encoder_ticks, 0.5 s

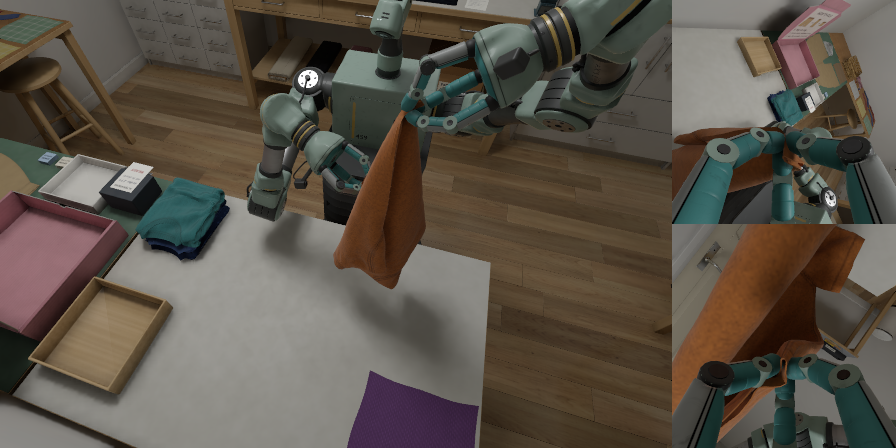R joints 66 3 -13 127 116 -128 -36, 435 40 328, 33 88 -35, -94 29 -14, 0, tips 0 -10 145, 4 4 143, -5 4 143. L joints 133 28 -77 49 -79 111 -67, 507 104 579, 22 -80 -56, 7 -56 83, 0, tips 0 9 143, 6 -3 143, -4 -4 142. Torso joints 260. Base. Camera 911 119 863, -56 -17 -81, -28 96 0
2801,2088,1896,3493,3372,589,1639,0,0,-10,145,4,4,143,-5,4,143,3564,2362,1167,2602,1153,3310,1280,0,0,9,143,6,-3,143,-4,-4,142,260,0,0,2048

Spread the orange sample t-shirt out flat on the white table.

2893,2218,1853,3581,3427,601,1832,28,0,15,127,-22,-12,118,22,-13,118,3543,2329,1184,2604,1147,3231,1301,23,0,-11,129,-20,12,119,20,11,119,259,0,0,2048
